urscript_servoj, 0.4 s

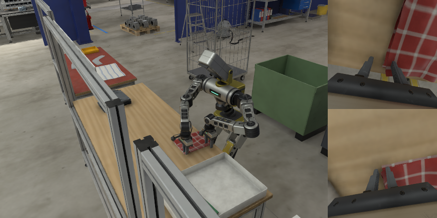R joints 83 -24 -93 30 -93 85 60, 495 137 824, -1 -1 -100, -11 -99 1, 20. L joints 86 53 -99 132 -100 83 -107, 316 172 824, 0 0 -100, -10 -99 0, 50. Torso joints 337. Base. Camera 1315 1222 1977, -45 -73 -51, -83 55 -6
servoj([1.4561, -0.4219, -1.6172, 0.5159, -1.6224, 1.4899, 1.0532]) # right
rq_move(209) # right
servoj([1.4936, 0.9271, -1.7220, 2.2960, -1.7489, 1.4412, -1.8617]) # left
rq_move(139) # left
set_torso([0.337])
set_base([0.000, 0.000, 0.0000])

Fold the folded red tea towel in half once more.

servoj([1.4566, -0.4066, -1.6178, 0.5470, -1.6256, 1.4802, 1.0695]) # right
servoj([1.4928, 0.9399, -1.7231, 2.3092, -1.7506, 1.4425, -1.8610]) # left
set_base([0.000, 0.000, 0.0003])
